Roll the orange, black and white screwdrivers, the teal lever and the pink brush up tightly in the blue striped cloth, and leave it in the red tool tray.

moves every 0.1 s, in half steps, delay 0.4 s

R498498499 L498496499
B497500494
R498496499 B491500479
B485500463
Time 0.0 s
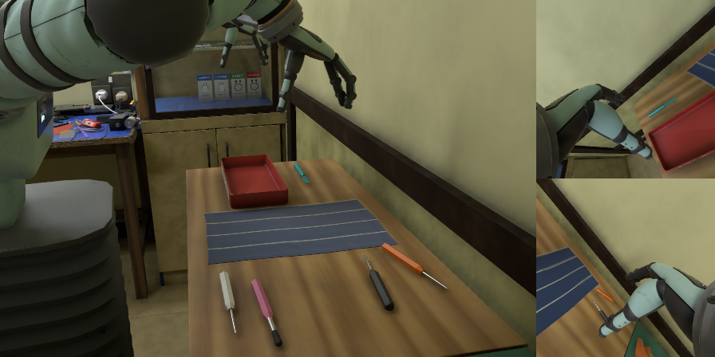C520 R512537425500600500596500529080t513490603i518589604m503590605e473502345 L481531533500600500404500471081t513510603i518411604m503410605e405511572

B481501456
B483501461
L496498500 B490500476
hold
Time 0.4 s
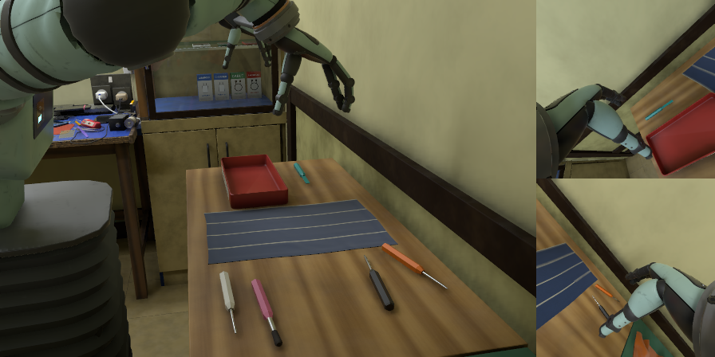C520 R510537419499600500597501524080t513490603i518589604m503590605e468502342 L484532528499600500403499475081t513510603i518411604m503410605e407511571

hold
hold
hold
L488490496
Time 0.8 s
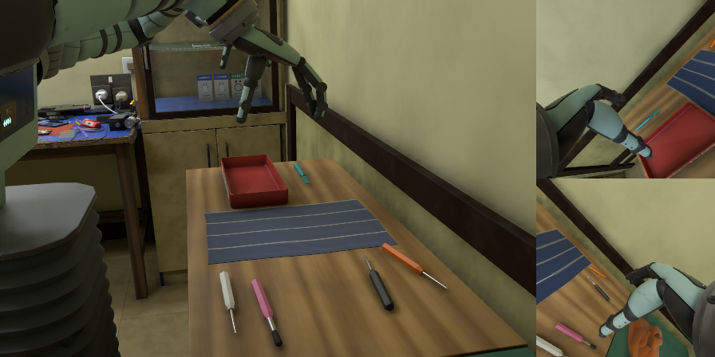C520 R499536403500600500599500515080t513490603i518589604m503590605e450502331 L483530515500600500401500485081t513510603i518411604m503410605e415511565

hold
hold
hold
hold
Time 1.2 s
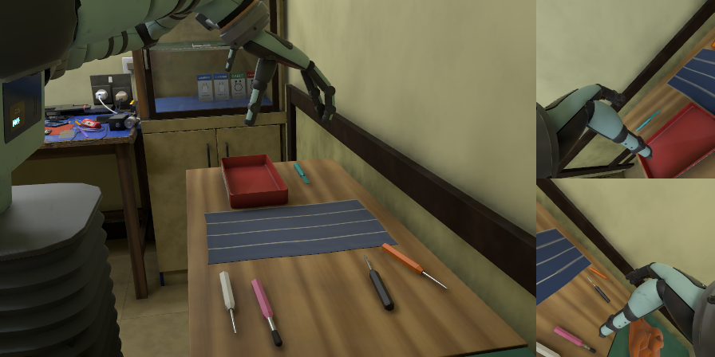C520 R501537404500600500599500515080t513490603i518589604m503590605e451502331 L486532516500600500401500485081t513510603i518411604m503410605e415511565

hold
Le498486499
Le488460501
Le481444501
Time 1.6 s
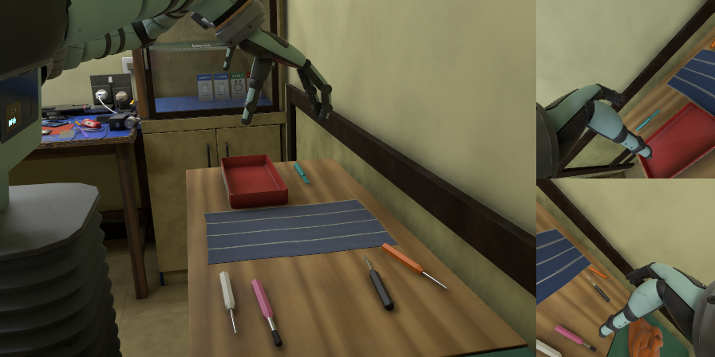C520 R501537404500600500599500515080t513490603i518589604m503590605e451502331 L485531516500600500401500485081t513510603i518411604m503410605e415511565

Re502500501 Le481444497
Le485448494
Le486450492
Le487452491
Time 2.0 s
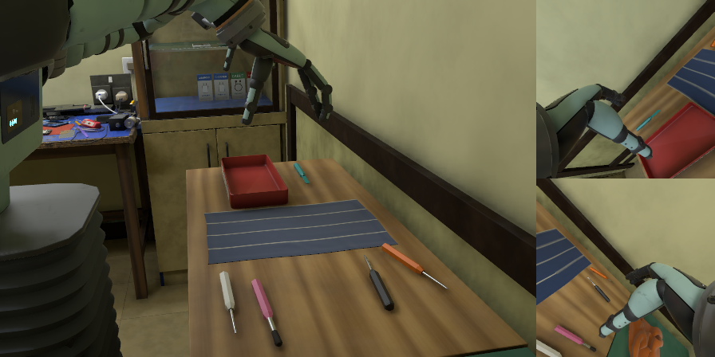C520 R501537404500600500599500515080t513490603i518589604m503590605e451502331 L485531516500600500401500485081t513510603i518411604m503410605e413507565

Le488454489
Le491458486
Le491460486
Le492460485
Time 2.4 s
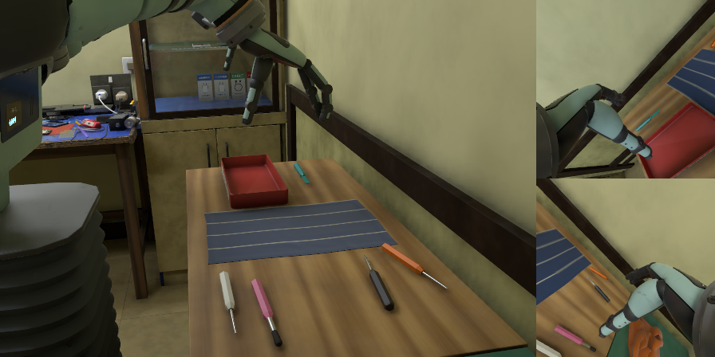C520 R501537404500600500599500515080t513490603i518589604m503590605e450501331 L485531516500600500401500485081t513510603i518411604m503410605e409494565

hold
hold
hold
hold
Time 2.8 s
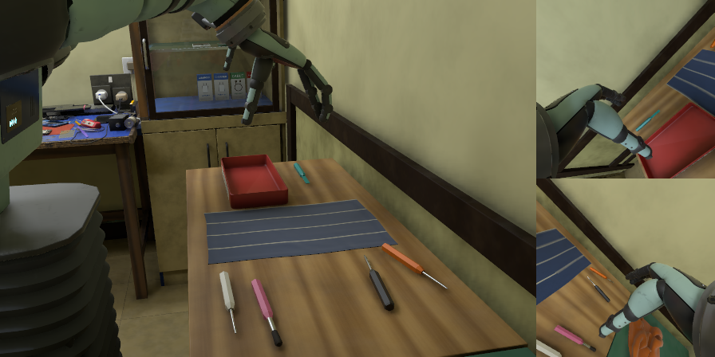C520 R501537404500600500599500515080t513490603i518589604m503590605e451502331 L485531516500600500401500485081t513510603i518411604m503410605e406485562

R496498503502500501500
R494500508507502504500
R487506516513504509500e504502505
R480510528521504516500e504500505
R474510540532508521500e504502505
R467510548539512530500e504504502
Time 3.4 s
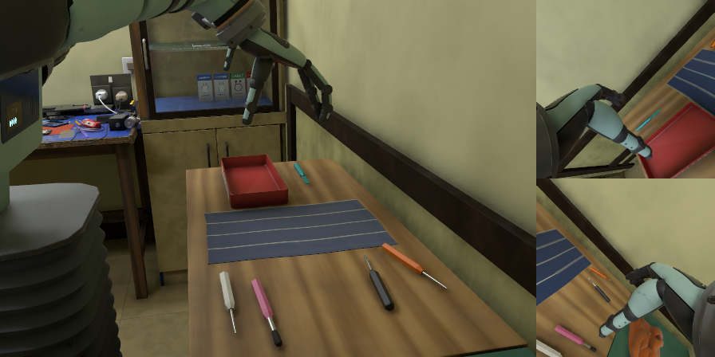C520 R501537404499600500599501515080t513490603i518589604m503590605e451502331 L485531516500600500401500485081t513510603i518411604m503410605e405482561

R459508555546516538500e504504505
R454502564552524546500e506506506
R452492572558532556500e505506503
R453480575563538568500e506506506
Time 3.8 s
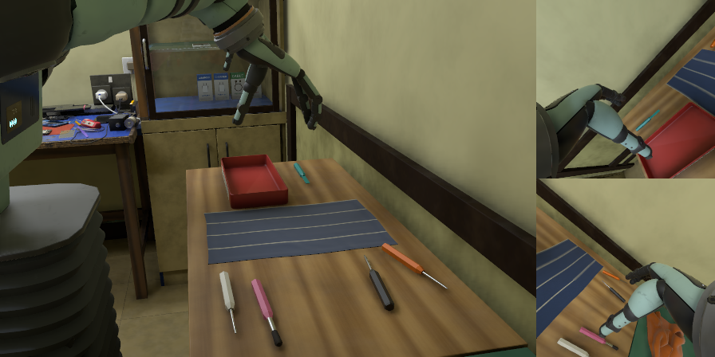C520 R496539411488598517599510512080t513490603i518589604m503590605e451502331 L485531516500600500401500485081t513510603i518411604m503410605e405482561

R459466573566546581500e505510503
R473454567566554592500e505508503
R490444561565560603500e506504506
R512440550564566614500e508512506
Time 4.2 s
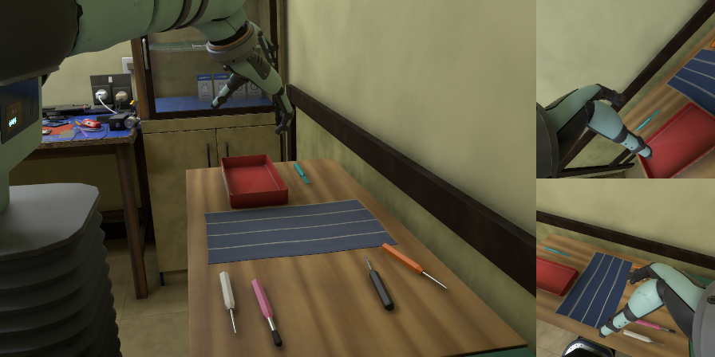C520 R486539427465575556591541504080t513490603i518589604m503590605e452503332 L485531516500600500401500485081t513510603i518411604m503410605e405482561

R536442535564570623500e506508506
R558450519562572631500e509510509
R575464504558572638500e508510506
R585488489559572640500
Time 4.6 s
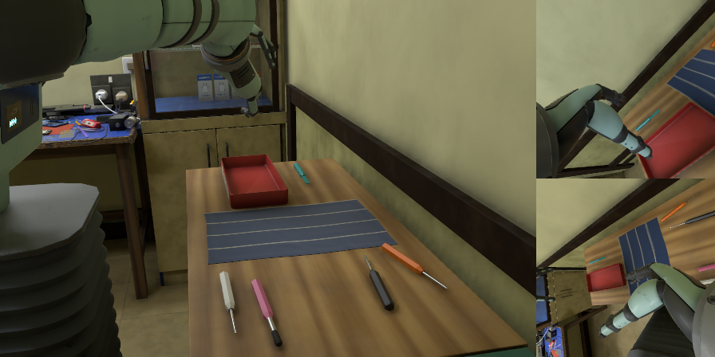C520 R481528444467509594546588508080t513490603i518589604m503590605e453503333 L485531516500600500401500485081t513510603i518411604m503410605e405482561

R588514475557574639500
R582540462555574638500
R570562454554574633500
R552578449551574625500
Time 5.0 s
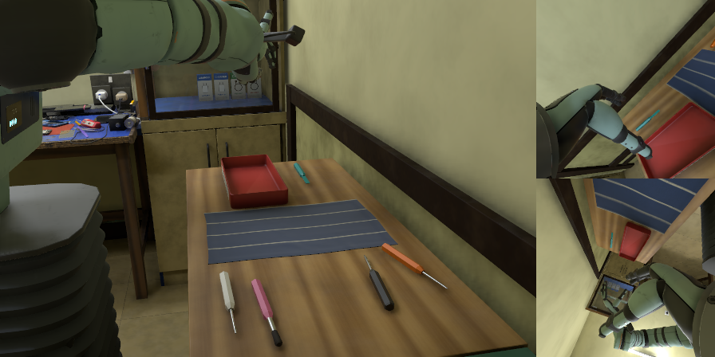C520 R496516448540465585467581549080t513490603i518589604m503590605e454505334 L485531516500600500401500485081t513510603i518411604m503410605e405482561

R534588445549576617500e506508506
R515590447543576607500e507502508
R497586451535574596500e506504506
R484582453529570586500e507504508
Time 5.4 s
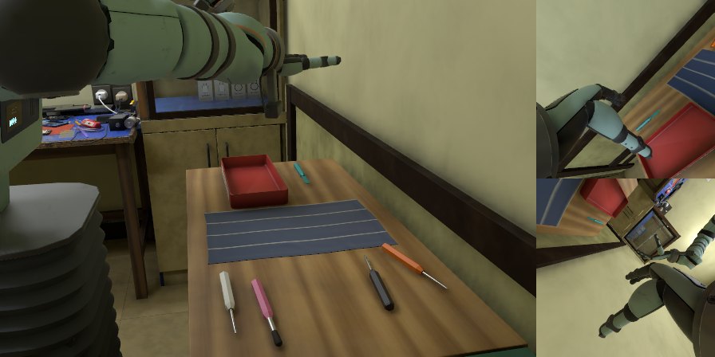C520 R516526439592515537463502593080t513490603i518589604m503590605e456507335 L485531516500600500401500485081t513510603i518411604m503410605e405482561

R475572457524564574500e505500507
R470560463517558561500e504502505
R469550470511552551500
R470538475507542542500
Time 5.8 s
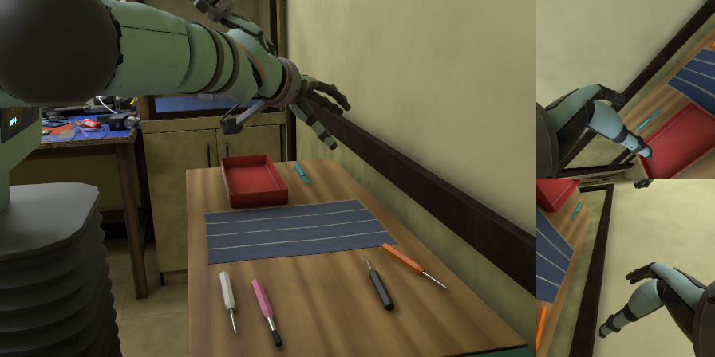C520 R520549426563578505535467588080t513490603i518589604m503590605e457508336 L485531516500600500401500485081t513510603i518411604m503410605e405482561

R474528481505532532500
R480518487502524522500
R487508491501514512500
R493502496500506504500
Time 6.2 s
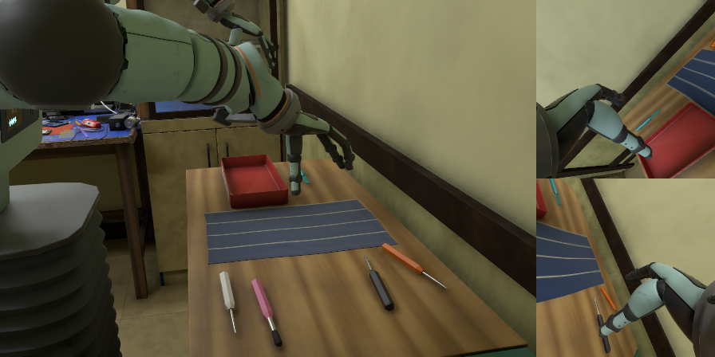C520 R513564418519598499581485556080t513490603i518589604m503590605e457509337 L485531516500600500401500485081t513510603i518411604m503410605e405482561

hold
hold
hold
hold
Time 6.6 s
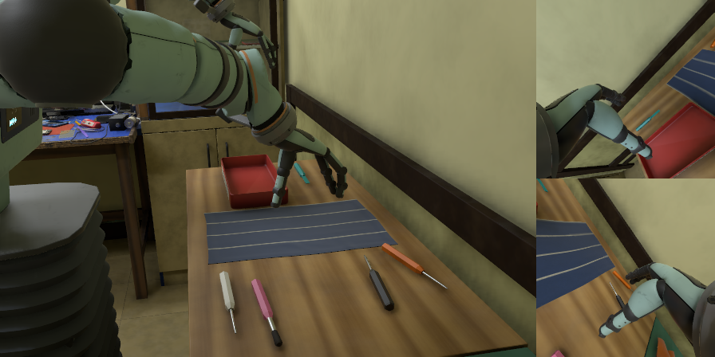C520 R508569414501600500592499539080t513490603i518589604m503590605e458509338 L485531516500600500401500485081t513510603i518411604m503410605e405482561

R498494499
R496494498
hold
R497496501
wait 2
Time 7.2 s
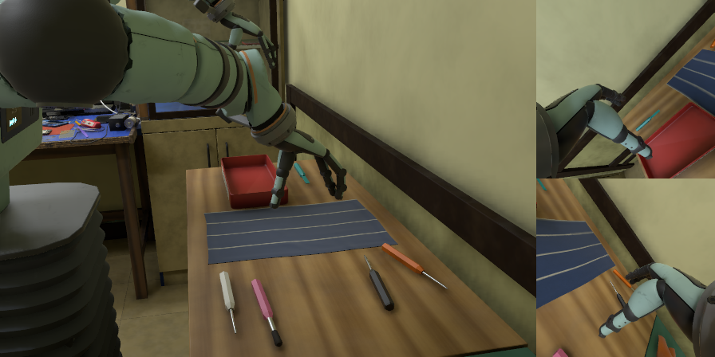C520 R508569414500600500592500538080t513490603i518589604m503590605e458509338 L485531516500600500401500485081t513510603i518411604m503410605e405482561

R517502502t500504501i500496501m500496500 L510516510t500496501i500504501m500504500
R539506507502500496500t500510501i500490501m500490500 L525540520t500490501i500510501m500510500
R561512512501500494500t500511501i500488501m500488500 L540560531t500489501i500512501m500512500
R578514515502500492500t500513500i500488500m500488500 L550572538t500487500i500512500m500512500
R586514514502500492500t500511500i500489500m500488500 L554576540501502498500t500489500i500511500m500512500e537530495
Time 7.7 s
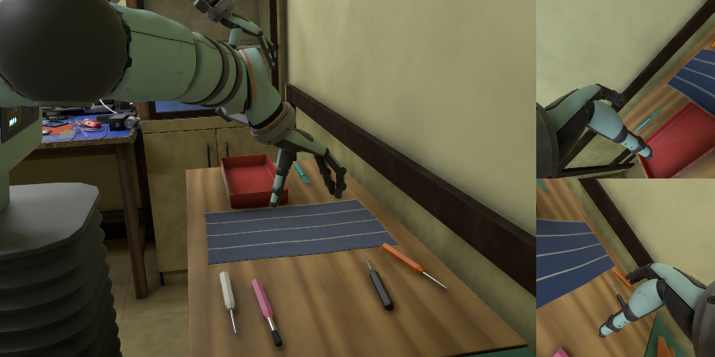C520 R508569414500600500592500538080t513490603i518589604m503590605e458508338 L485531516500600500401500485081t513510603i518411604m503410605e405482561

R586516514500500491500t500511500i500489500m500488500 L554576540t500489500i500511500m500512500
R584518513501500489500t500513500i500489500m500488500 L551576541t500487500i500511500m500512500
R581520514501500489500t500502500i500500499m500499500 L551576541t500498500i500501500m500501500
R575534513502500492500t500506499i500497499m500499499 L552576539t500494499i500503499m500501499
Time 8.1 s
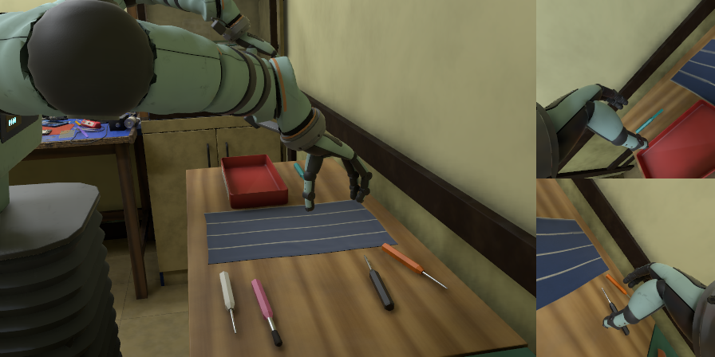C520 R521572417503600501592497538062t513502605i518576606m503577605e462513344 L494544522499600500401499485063t513498605i518424606m504423605e410487561

R564546512502500492500t500502500i500495500m500495500 L552578539501502498500t500498500i500505500m500505500
R542546506t500504500i500495500m500495500 L548580537t500496500i500505500m500505500
R521536502t500503500i500496500m500496500 L542580532t500497500i500503500m500504500
R507518499t500504500m500499500 L529566522t500496500i500503500m500501500e537548477
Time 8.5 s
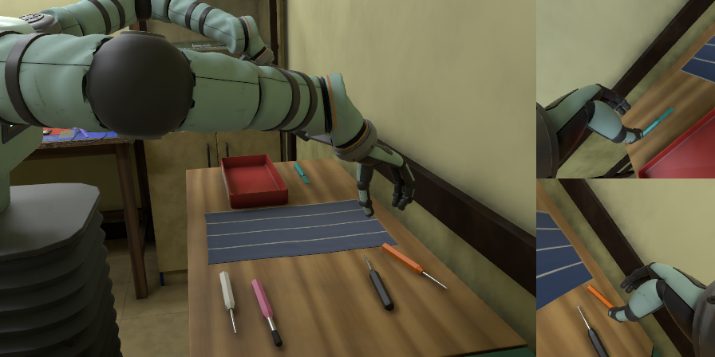C520 R541577420509600501592491539038t513514605i518564605m503565605e468519355 L506562531499600500401499486038t513486605i518436606m504435605e419495559

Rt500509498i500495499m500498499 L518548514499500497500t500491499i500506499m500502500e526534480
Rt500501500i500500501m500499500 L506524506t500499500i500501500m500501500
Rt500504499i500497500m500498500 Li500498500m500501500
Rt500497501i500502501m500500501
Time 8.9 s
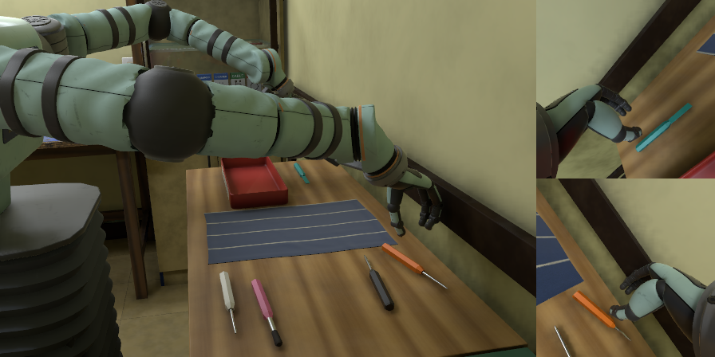C520 R551587422512599502592489539031t513517604i518561605m504561605e470527365 L517581539499600500401499487031t513483605i518440605m504439605e428507556

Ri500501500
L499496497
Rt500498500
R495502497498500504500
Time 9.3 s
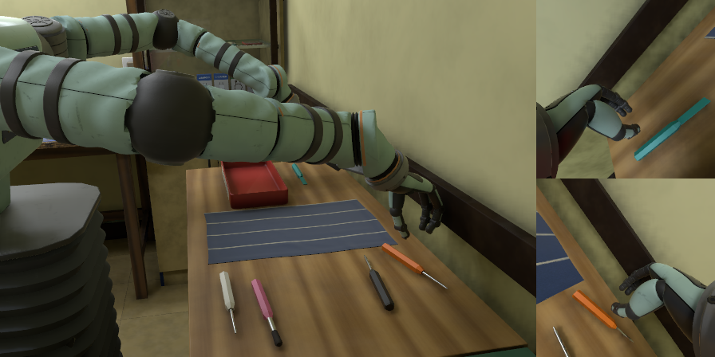C520 R551588422512599502591488539025t513522604i518558605m504560605e470528365 L520588542500600500401500487026t513479604i518442605m504440605e431512554

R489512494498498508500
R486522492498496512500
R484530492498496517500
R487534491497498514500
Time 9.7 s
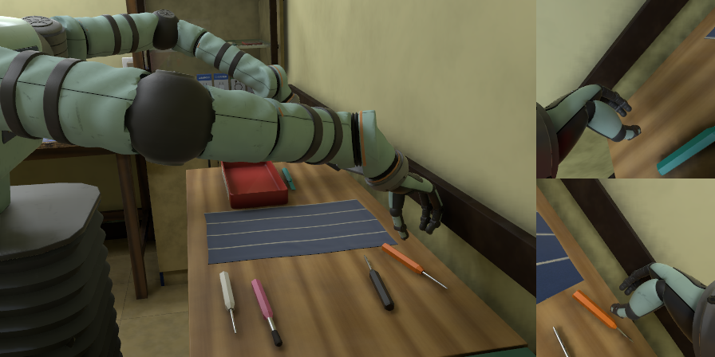C520 R552588422512599502592488538027t513520605i518559605m504560606e470528365 L520588541500600500401500487028t513480604i518440605m504440605e431512554

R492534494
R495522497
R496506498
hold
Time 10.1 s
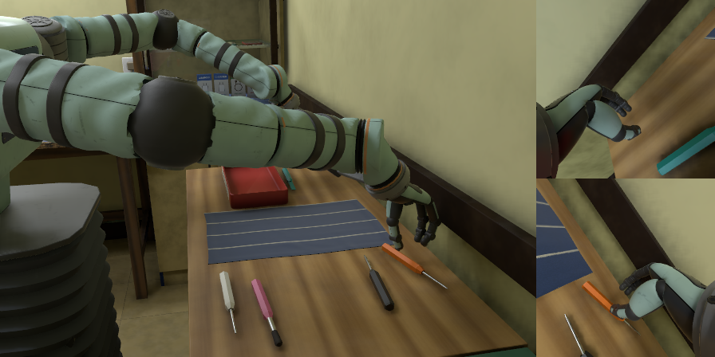C520 R549593421503600501591497541028t513519604i518559605m504560606e470530367 L520588541500600500401500487028t513480604i518440605m504440605e431512554

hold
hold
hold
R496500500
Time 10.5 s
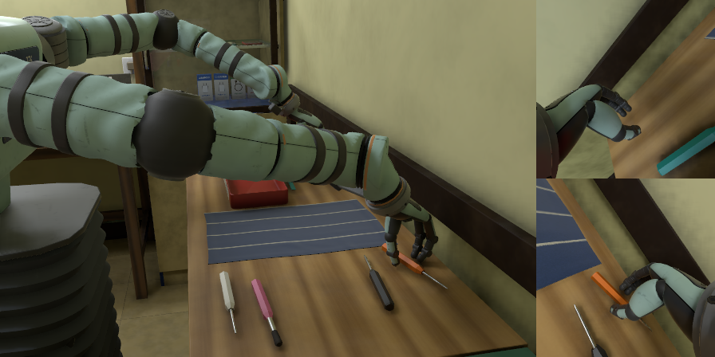C520 R548599420500600500591500541028t513519604i518559605m504560606e470533368 L520588541500600500401500487028t513480604i518440605m504440605e431512554

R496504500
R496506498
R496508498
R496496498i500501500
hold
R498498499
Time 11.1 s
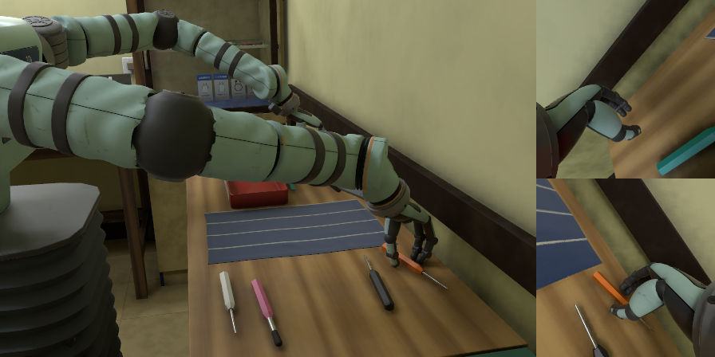C520 R548599420500600500591500541028t513519604i518559605m504560605e470533369 L520588541500600500401500487028t513480604i518440605m504440605e431512554

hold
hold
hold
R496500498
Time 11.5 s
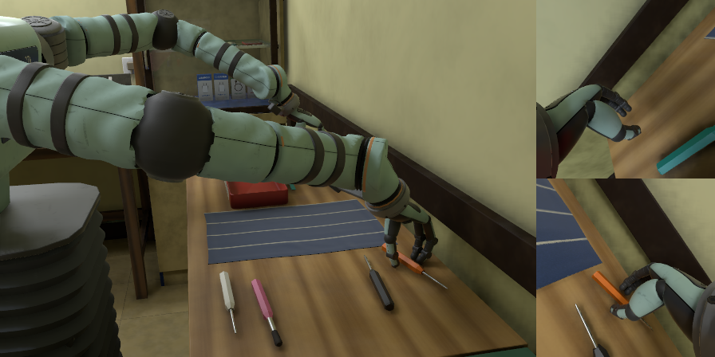C520 R548599420500600500591500541028t513519604i518560605m504560605e470534369 L520588541500600500401500487028t513480604i518440605m504440605e431512553

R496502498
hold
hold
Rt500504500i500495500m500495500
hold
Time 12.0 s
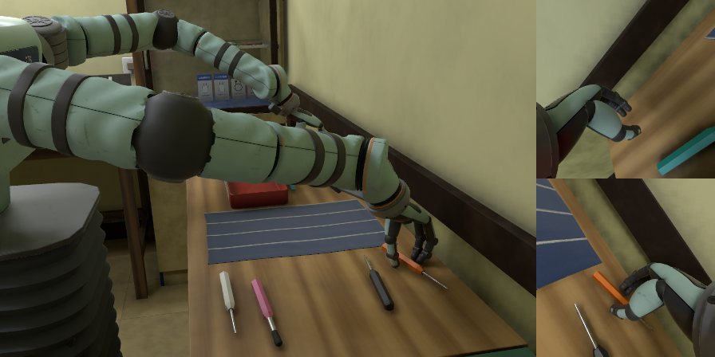C520 R548599420500600500591500541028t513519604i518560605m504560605e470534369 L520588541500600500401500487028t513480604i518440605m504440605e431512554

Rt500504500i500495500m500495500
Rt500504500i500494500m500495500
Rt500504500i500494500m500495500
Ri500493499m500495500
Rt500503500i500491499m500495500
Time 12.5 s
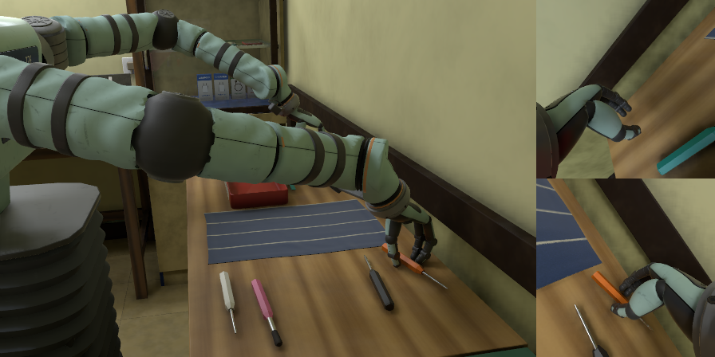C520 R549599420500600500591500541023t513522604i518558606m504556605e470534369 L520588541500600500401500487028t513480604i518440605m504440605e431512553

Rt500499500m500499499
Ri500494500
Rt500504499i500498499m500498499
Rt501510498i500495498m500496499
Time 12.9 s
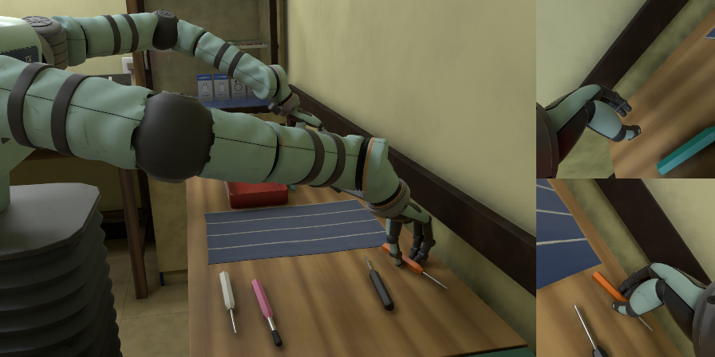C520 R549599420501600500591500541015t513525604i518554606m504551606e470534369 L520588541500600500401500487028t513480604i518440605m504440605e431512553

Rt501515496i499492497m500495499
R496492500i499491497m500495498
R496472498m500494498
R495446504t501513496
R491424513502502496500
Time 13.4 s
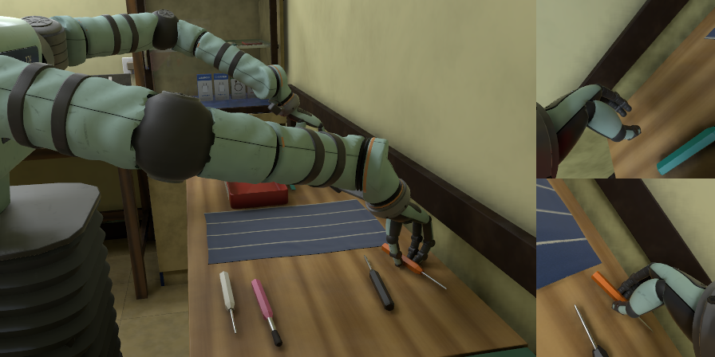C520 R549599420500600500591500541012t513525604i518550606m503550605e470534369 L520588541500600500401500487028t513480604i518440605m504440605e431512553

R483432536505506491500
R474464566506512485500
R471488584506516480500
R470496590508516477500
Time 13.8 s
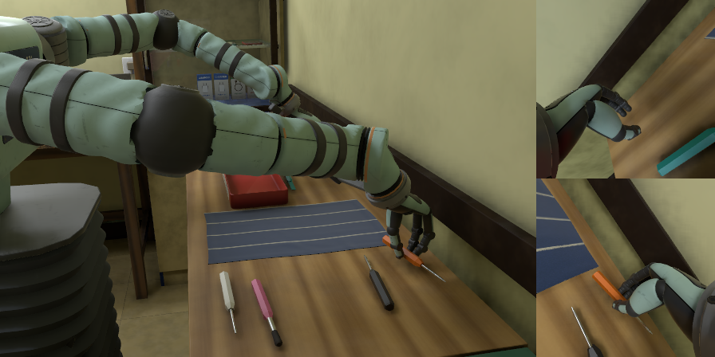C520 R548594421500600500591500541010t513526604i517549605m503549605e470531367 L520588541500600500401500487028t513480604i518440605m504440605e431512554

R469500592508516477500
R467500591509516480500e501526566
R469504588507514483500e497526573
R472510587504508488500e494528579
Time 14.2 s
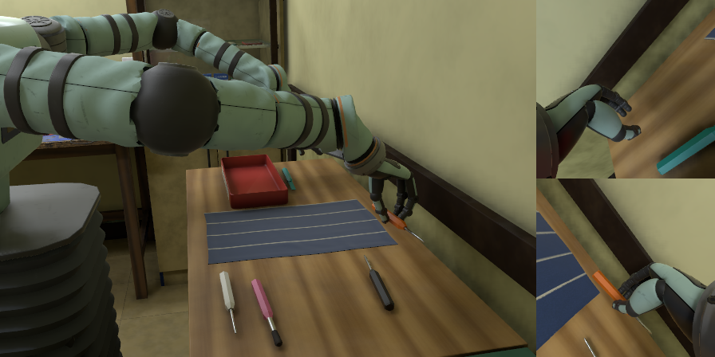C520 R544585434511599503594489533010t513526604i517549605m503549605e471527369 L520588541500600500401500487028t513480604i518440605m504440605e431512554

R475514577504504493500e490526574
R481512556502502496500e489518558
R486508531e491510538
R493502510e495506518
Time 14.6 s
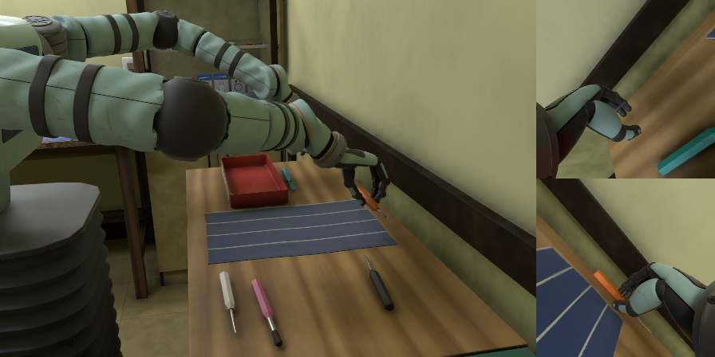C520 R539586454527596506594473521010t513526604i517549605m503549605e471532382 L520588541500600500401500487028t513480604i518440605m504440605e431511553

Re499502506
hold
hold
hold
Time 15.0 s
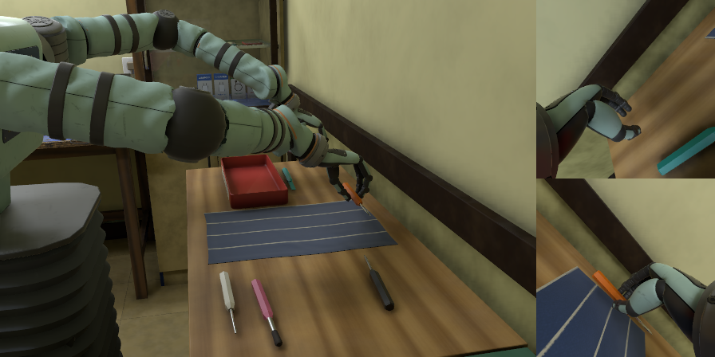C520 R535589468530595506593470519010t513526604i517549605m503549605e469536394 L520588542500600500401500487028t513480604i518440605m504440605e431511553

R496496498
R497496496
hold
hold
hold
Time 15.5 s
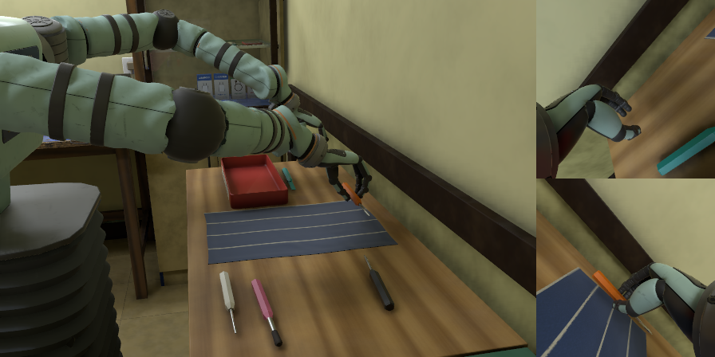C520 R535589468530595506593470519010t513526604i517549605m503549605e469536394 L520588542500600500401500487028t513480604i518440605m504440605e431511553

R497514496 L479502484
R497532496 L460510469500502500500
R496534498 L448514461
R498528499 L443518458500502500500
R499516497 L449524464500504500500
